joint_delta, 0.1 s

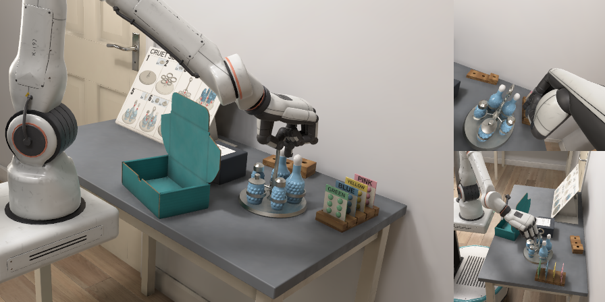R joints 54 -2 127 70 41 -108, 504 -327 968, 35 1 -94, 90 -28 33, 0, tips 29 63 114, 25 67 177, 8 62 105, -14 57 94, -31 55 85. Torso joints 426. Base. Camera -476 -986 1388, 71 62 -35, 68 -73 8

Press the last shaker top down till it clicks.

R505532519571505404500t500500500i500501501m500500500r500500500l500500500 B500500500
